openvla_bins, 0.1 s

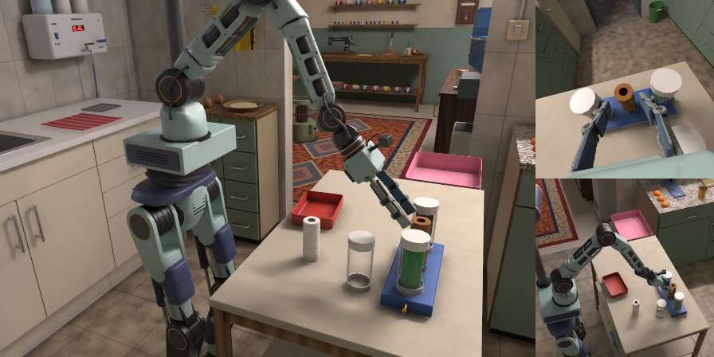R 323 79 1005, 63 78 1, -42 34 -84, 62. Base. Camera 627, -2 -93 -37

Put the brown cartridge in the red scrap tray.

135 138 128 128 128 128 115 128 128 128
